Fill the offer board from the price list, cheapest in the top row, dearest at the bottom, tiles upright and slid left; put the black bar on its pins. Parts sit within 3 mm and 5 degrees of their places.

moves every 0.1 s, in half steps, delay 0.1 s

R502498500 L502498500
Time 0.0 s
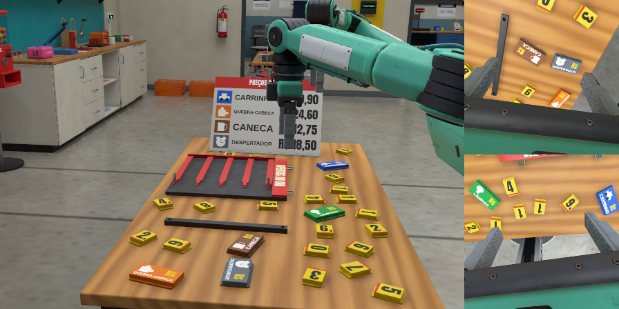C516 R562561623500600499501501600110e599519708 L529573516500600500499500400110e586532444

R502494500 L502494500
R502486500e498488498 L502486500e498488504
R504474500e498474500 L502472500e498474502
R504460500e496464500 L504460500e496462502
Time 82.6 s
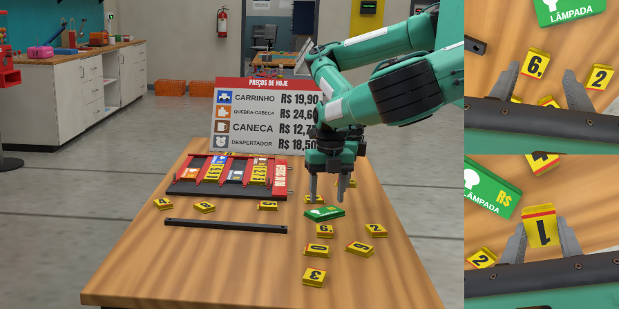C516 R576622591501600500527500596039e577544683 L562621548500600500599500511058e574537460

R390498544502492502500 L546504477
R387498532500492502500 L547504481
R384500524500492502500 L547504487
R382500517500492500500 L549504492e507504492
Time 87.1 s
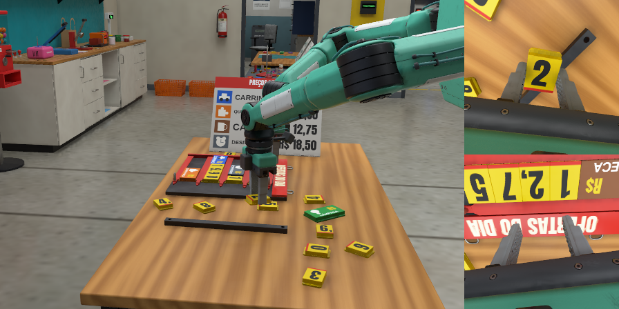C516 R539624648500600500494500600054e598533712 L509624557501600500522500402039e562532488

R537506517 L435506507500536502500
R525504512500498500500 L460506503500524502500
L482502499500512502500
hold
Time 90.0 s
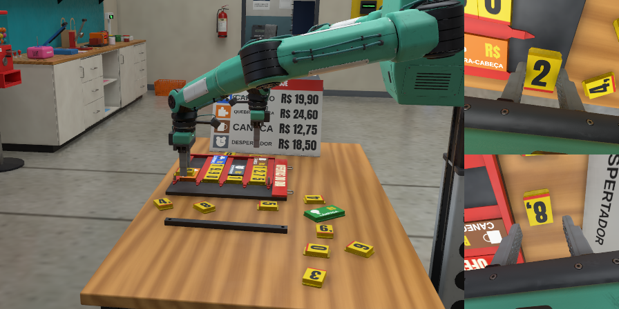C516 R524625699500600500505500600054e588533756 L466624613500600500490500401039e520535544

hold
hold
hold
hold
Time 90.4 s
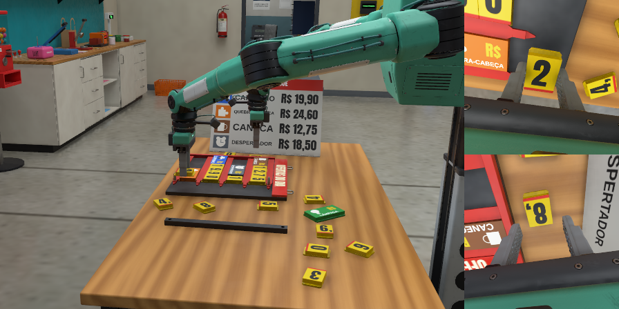C516 R523626700500600500505500600054e588533756 L466625614500600500490500401039e520535545

hold
hold
R496526496 L500518498
R494554494500502500500 L498536498
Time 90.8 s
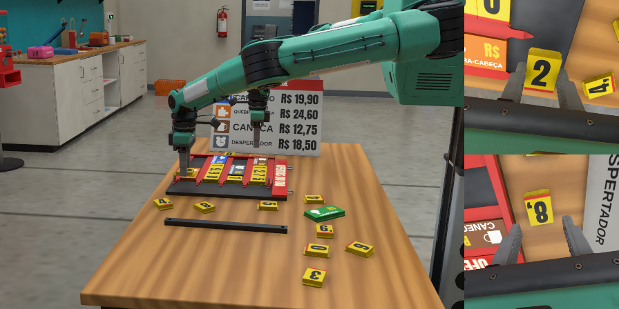C516 R523627700500600500505500600054e587534756 L466626613500600500490500401039e520536545

R496560494 L496542496
R498548496 L498534498
R502528496 L502522498500502502500
R502510500500500502478 L504512498
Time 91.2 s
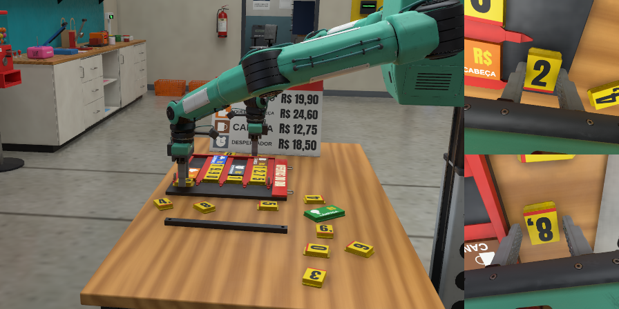C516 R522638699500600500506500600054e585539753 L465634613500600500489500401039e521541548

R502500498 L504504504
L505500516500500500510
L505498540500500500506
R502494498 L507498565
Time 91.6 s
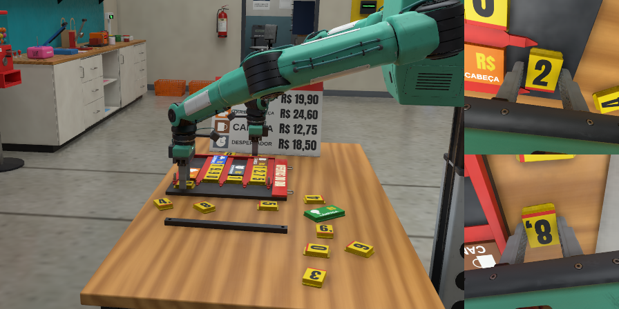C516 R522638699500600500506500600039e585540753 L466635618500600500489500401046e522542553

R502478500 L511498575
R502456498500500500490 L511494571
R499442488 L509476541
R496438474 L505456508502498500500
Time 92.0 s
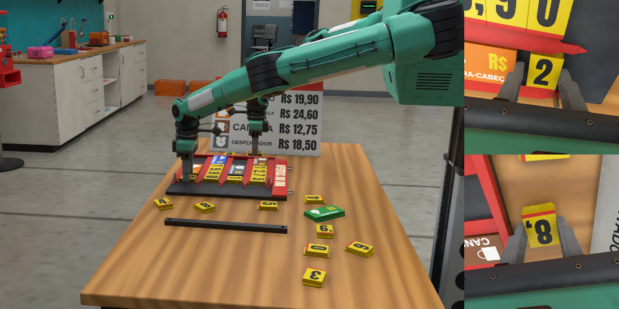C516 R522631699500600499505501600039e586536754 L467633632500600499489499401045e524543566

R491446453 L499442486502492500500
R489458437 L497440480502482500513
R485476427502502500500 L494458473500470500500
R484488421e443504458 L493480465500458500500
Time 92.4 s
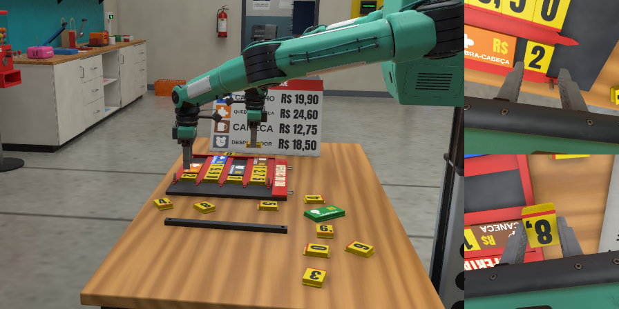C516 R519622687500600500506500600039e580535751 L466622628499600500502500400058e521536558

R482494416 L491494457500446500500
R482496414 L488496451500440500500
R482496414500502500500 L490496449500438498500
R482498414 L490496449500436498500
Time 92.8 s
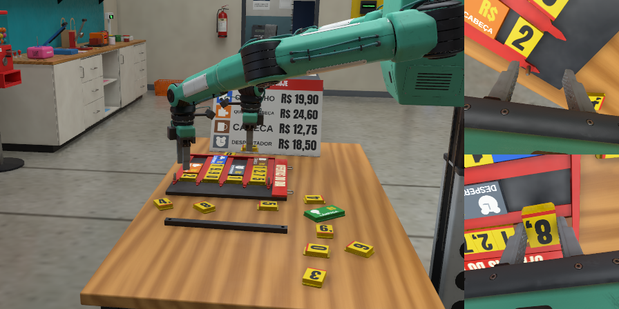C516 R515622669500600500507500600039e568537740 L463622619500600500544500410058e520535551

R484498415 L488498449500436500500
R484498415 L488498449500436500500
R482498416 L490498449500436500500
R482500416500502502500 L490500451500436500500
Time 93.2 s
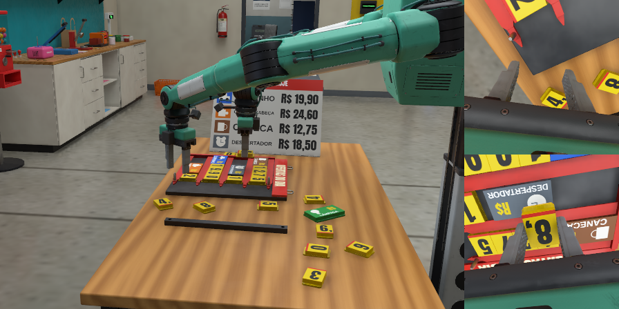C516 R511622651500600500507500600039e558540727 L460622608500600500580500441058e520534543

R484502417 L490502451500436500500
R484502415 L488502451500436500500
R482502416498502500500 L490502451500438500500
R482502416 L490504451500438500500
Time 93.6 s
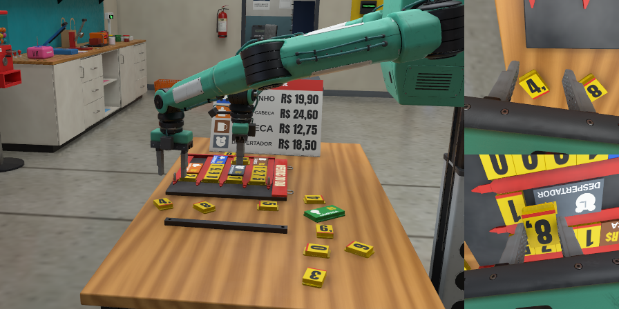C516 R507623633500600500509500600039e550543712 L457623598500600500599500484058e520534536

R484502417 L490506451500436500500e503500482
R484502419 L487506453500438500500
R485504427500502502500 L489504459500444500500
R488504439 L493504465500452500500
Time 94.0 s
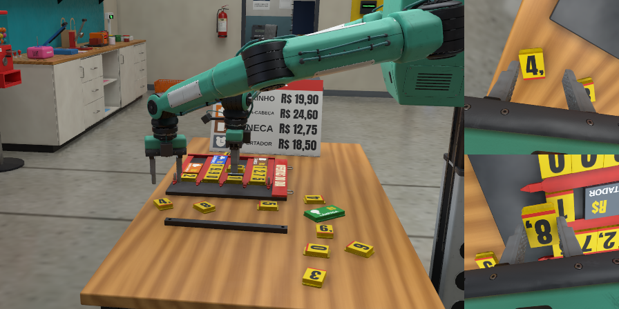C516 R503624615500600500510500600039e544545696 L454624588500600501596500529058e521534532

R493502455 L496502476500466500500
R496500472 L499502486500478500500
R499500488 L500500494498488502500
L502498498
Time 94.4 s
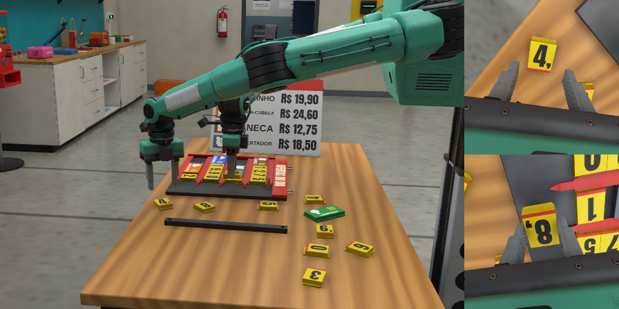C516 R501624608500600500510500599039e543546689 L453626584500600500588500547058e521535530

L504496502500500500500
hold
hold
hold
hold
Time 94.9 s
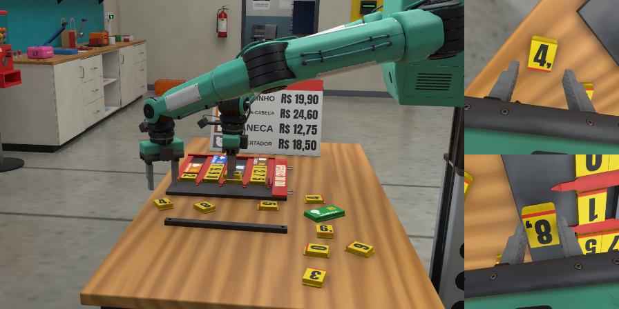C516 R501624608500600500510500599039e543546689 L453625584500600500588500547058e521534530

L502496502
R504498504 L502496504
hold
R502498504
hold
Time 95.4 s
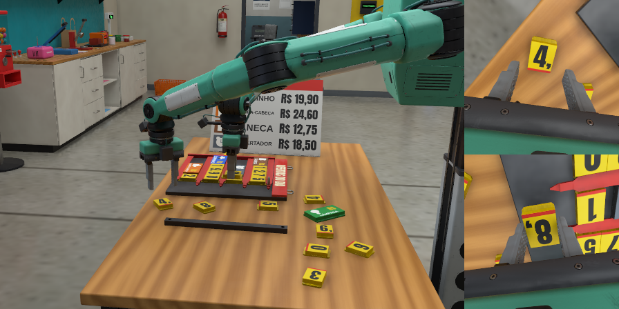C516 R501625609500600500510500599039e543546690 L453625584500600500588500547058e521535530

hold
R502518502 L504526500
R502538502 L504554502500502500500
R502544502 L504562502
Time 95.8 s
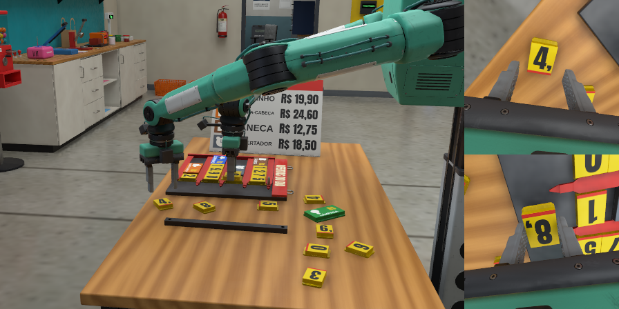C516 R501630609500600500510500599039e543548689 L453633585500600500589499546058e522538532

R500536502500502500500 L502548502
R504526502 L504528500
R504514502 L504510500500502502474
R503504508
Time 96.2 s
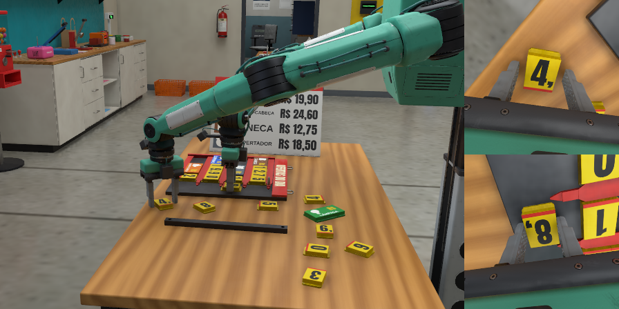C516 R501635609500600499511500599039e544551688 L453639585500600500589500545040e522543535

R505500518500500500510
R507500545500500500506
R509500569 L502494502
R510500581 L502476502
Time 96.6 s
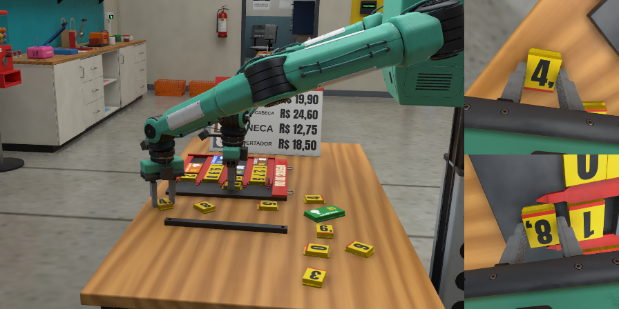C516 R502635617500600499511501599039e546551695 L453638584500600500589500545040e522543535

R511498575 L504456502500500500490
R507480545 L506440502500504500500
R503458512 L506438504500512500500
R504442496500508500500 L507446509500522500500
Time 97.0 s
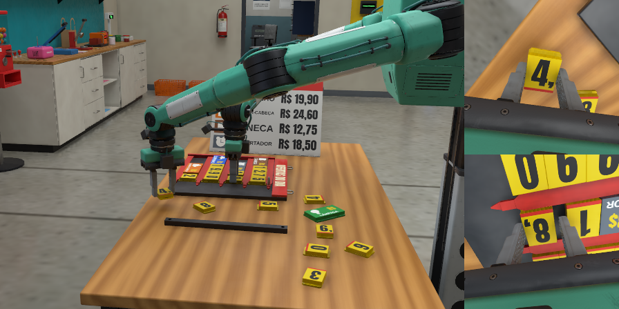C516 R503631627500600499511501599045e548547705 L453628585499600500591500542040e521536531

R508442497502518500513 L509460513500530500500
R512458499500534500500 L511474519500536500500
R518480499500546500500 L510486521500540500500
R522492498500558500500 L512494523500544500500
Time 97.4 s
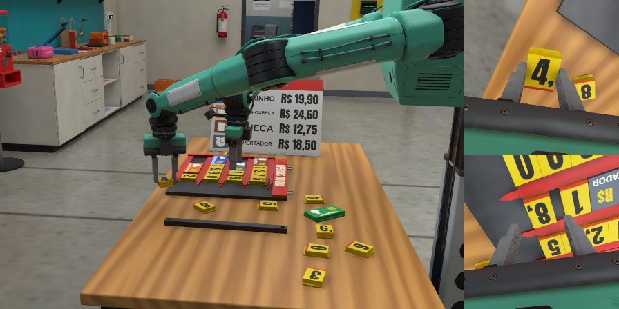C516 R506622627500600500538500592058e548544707 L455622589500600501599500513039e521533530

R522496498500564500500 L510496521500544500500
R524496496500568500500 L510498521500544500500
R524496498500568502500 L510498521500542500500
R522496498500568502500 L512498521500542500500
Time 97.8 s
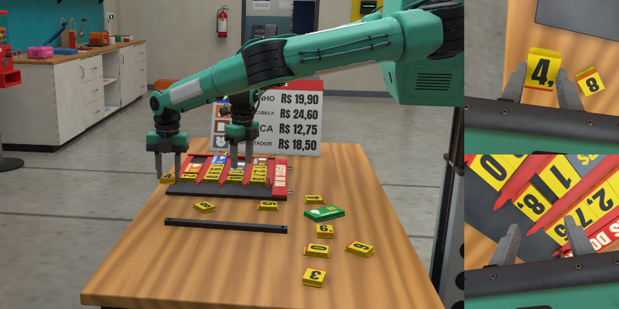C516 R510621626500600500574500567058e549547709 L457622593500600501599500485039e520533533

R524496496500568500500 L510498521500544500500
R524496496500568500500 L510498521500544502500
R522496496500568502500 L510498521500542502500
R524496496500568502500 L510498521500544500500
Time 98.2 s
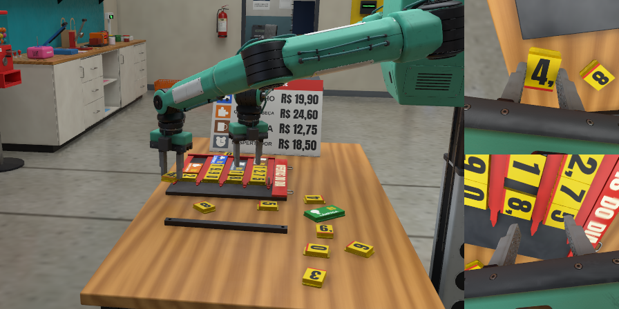C516 R514621625500600500598500522058e551551710 L458622598499600500589501454039e520533535

R524496498500568500500 L512498521500544500500
R524498498498568500500 L512500521500542500500
R524496496500568500500 L510500521500542500500
R522496496500568502500 L510500521500544500500
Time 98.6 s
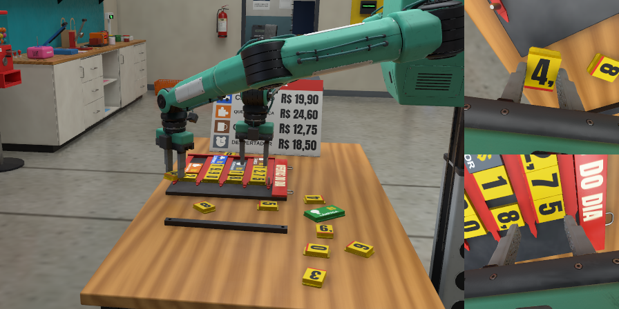C516 R519620625500600500596500472058e554555711 L460622602500600500569500428039e520534537

R524496496500568502500 L510500521500544502500
R524496498500570500500 L513500519500544502500
R524496496500568500500 L511500519500544500500e498500524
R522496496500568500500 L510500521500542500500
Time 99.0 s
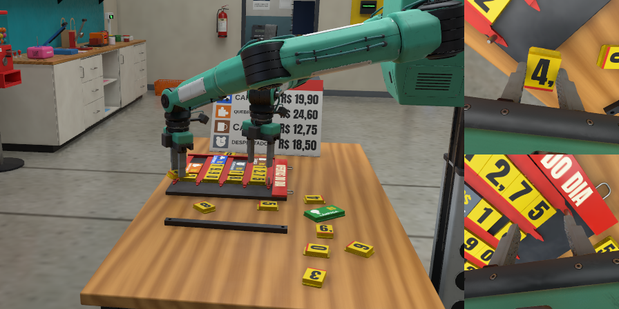C516 R524620624500600500570500428058e557561711 L462623606500600500541500409039e520534540

R524498496500568500500 L510500521500542500500
R524496496500568502500 L510502521500544500500
R522496496500568502500 L511502519500542500500
R520496497500560500500 L511502517500538500500
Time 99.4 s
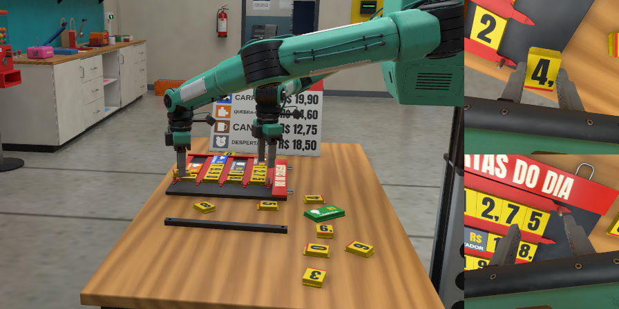C516 R528619623500600499526500403058e560566711 L464624611500600500511500401039e520535543

R518498497500550500500 L509502515500532502500
R514498497500538500500 L505500510500524502500
R510498499500526500500 L506500506500516500500
R506498498500512500500 L504498502500508500500
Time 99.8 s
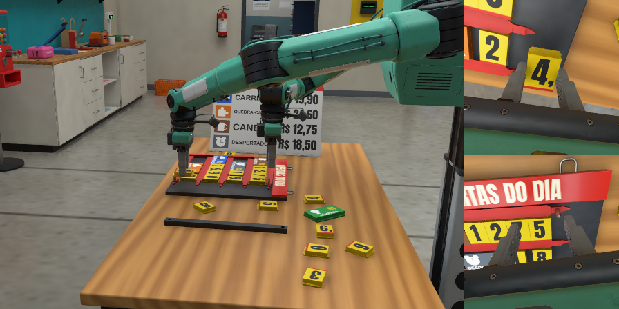C516 R531619623500600499495499400058e563570710 L465625614500600500491500400039e520535545

hold
hold
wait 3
R502498498 L502498498
hold
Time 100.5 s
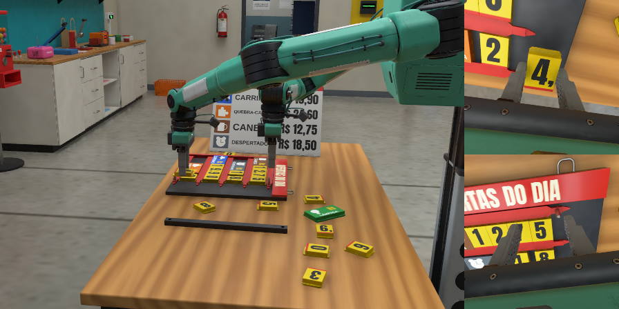C516 R531619623500600499495500400058e563570710 L465624614500600500491500400039e520535545

L502498498
hold
hold
R504500498 L502516500
L502534500500502500500
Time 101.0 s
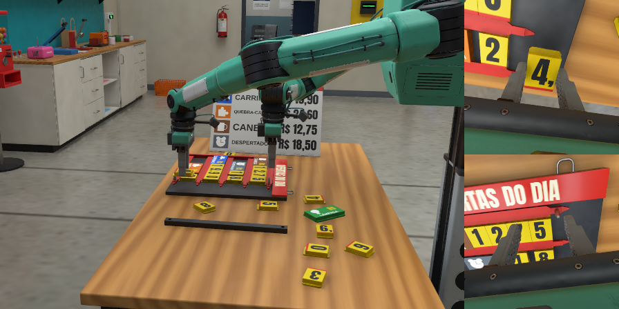C516 R531619622500600500495500400058e563570710 L465627613500600500491500400039e520536546

R506498498 L504540500
R506498498 L504534500
R508498497 L502522500
R510498495 L502512500
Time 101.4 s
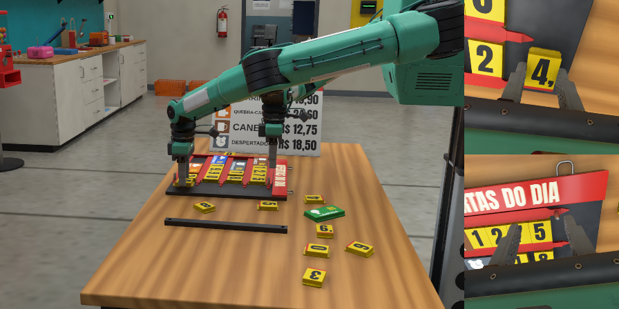C516 R532619622500600500495500400058e563571710 L465633614500600500490500401039e521541548

R510498495 L504504506
R508500495 L505500516500500500510
R508500497 L507496543500500500506
R508500497 L509496567
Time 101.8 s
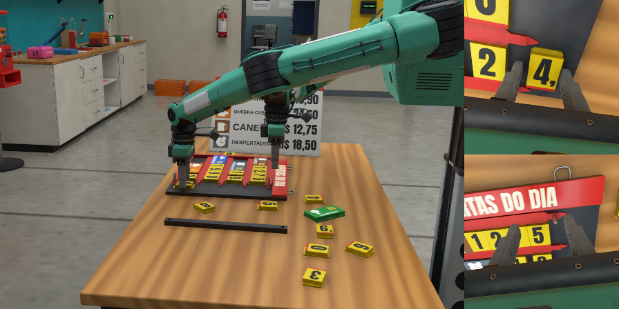C516 R534619621500600500495500400058e563571709 L466634620500600501490501401045e522542553

R510498497 L510498577
R510498497 L511494573
R508498495 L509476543
R508500495 L506456506
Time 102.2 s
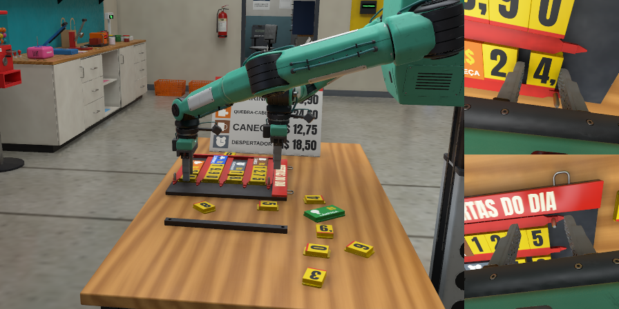C516 R535619620500600499495499400058e563572708 L467632632500600500490500401045e524542566

R509500493 L504442478500494500500
R509500491 L511442463500484500513
R511498491 L518462441500472500500
R513498493 L528486420500462500500
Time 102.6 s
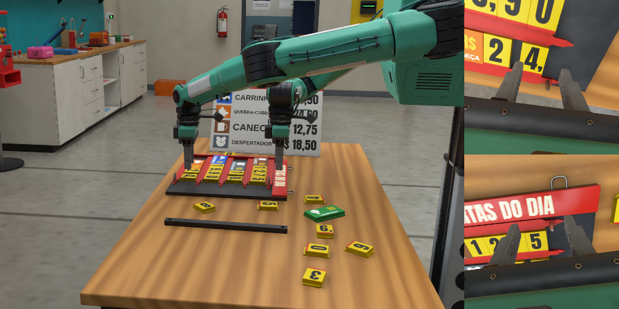C516 R537619619500600500495500400058e563572708 L469622625500600500501500400058e520535553

R513500491 L539496401500452500500
R513500489 L550498391500446500500
R515500489 L560498390500444498500e513482385
R515500489 L568498395500442498500e520480387
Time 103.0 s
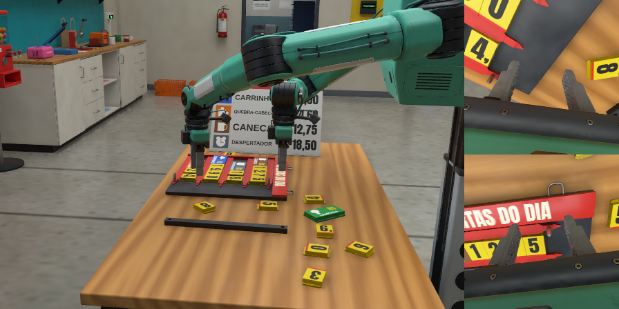C516 R539620617500600500495500400058e563573706 L479622603499600500538500408058e521530527

R515500487 L573498401500442498500
R515500485 L581500404500442498500
R515500483 L587498408500444500500
R515500481 L591500414500444500500
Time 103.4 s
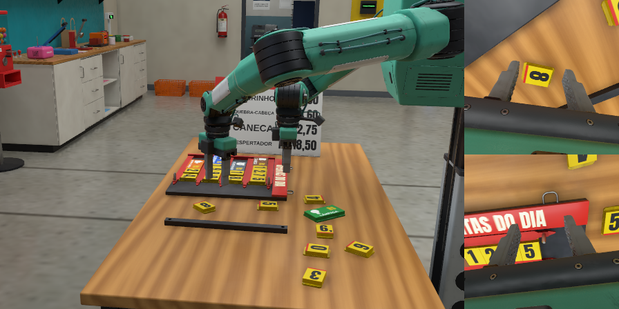C516 R543620613500600500495500400058e563575704 L498622580499600500576501436058e528527504

R514500479 L594500421500442498500
R510502477 L598502423500442498500
R504502474 L600502425500444498500e558500422
R500502472 L601502429498444498500e562500424
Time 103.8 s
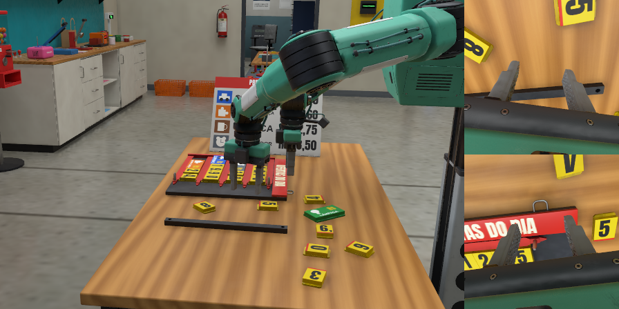C516 R544621608500600500495500400058e562576699 L515622565499600501595501468058e540527484

R496502474 L601502431498442498500e565500429
R492502473 L603502433500442500500
R488502475 L605504434500444500500
R486502477 L605504434500444500500
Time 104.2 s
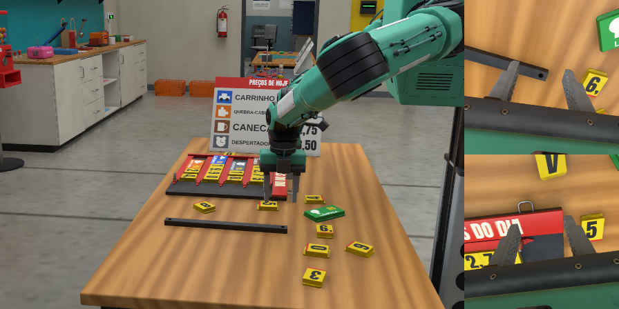C516 R541622601501600500495500400058e560576693 L540623548499600501599501516058e557528468

R484500479 L603504431500444498500
R482500479 L601504431500444498500
R479502480 L599506429498442500500
R481502481500500502500 L595506429498444500500
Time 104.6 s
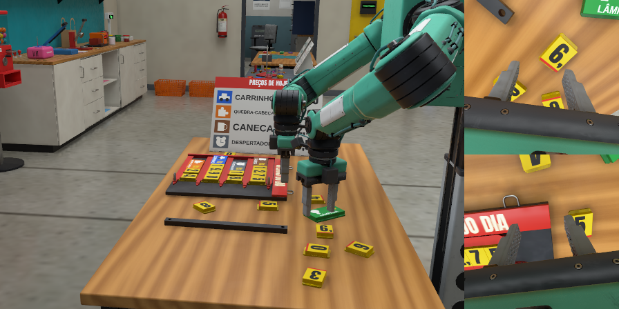C516 R537622597501600500495500400058e558575688 L559624534499600500586500551058e580526455

R481502481 L585506434500450498500
R481502481 L572506443500458498500
R479502480 L551504458500468500500
R479502480 L534502472500480500500
